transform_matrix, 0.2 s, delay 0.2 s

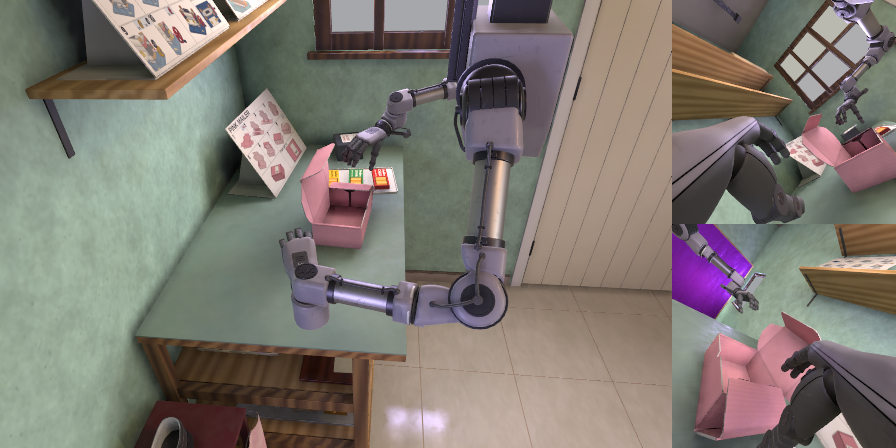R 375 -290 940, 27 42 -87, 48 72 50, 93, tips 15 -7 125, 25 101 125, 5 101 126, -16 102 122, -39 97 106. L 419 242 972, 33 -72 -61, -25 56 -79, 51, tips 15 -14 125, 24 -80 125, 5 -80 125, -14 -81 122, -35 -81 109. Base. Camera 126 1033 1653, 21 -79 -58, -97 -23 -4
right matrix: -0.831 0.484 0.273 0.375 0.556 0.719 0.417 -0.290 0.006 0.499 -0.867 0.940; gripper: 0.093; thumb: 0.015 -0.007 0.125; index: 0.025 0.101 0.125; middle: 0.005 0.101 0.126; ring: -0.016 0.102 0.122; little: -0.039 0.097 0.106
left matrix: -0.908 -0.255 0.331 0.419 -0.418 0.558 -0.717 0.242 -0.002 -0.790 -0.614 0.972; gripper: 0.051; thumb: 0.015 -0.014 0.125; index: 0.024 -0.080 0.125; middle: 0.005 -0.080 0.125; ring: -0.014 -0.081 0.122; little: -0.035 -0.081 0.109
base: 0.000 0.000 0.000

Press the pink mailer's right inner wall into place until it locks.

right matrix: -0.835 0.479 0.270 0.375 0.550 0.722 0.419 -0.258 0.005 0.499 -0.867 0.940; little: -0.039 0.098 0.105
left matrix: -0.908 -0.255 0.331 0.419 -0.418 0.558 -0.717 0.242 -0.002 -0.790 -0.613 0.972; index: 0.024 -0.080 0.126
base: 0.003 -0.026 -0.009
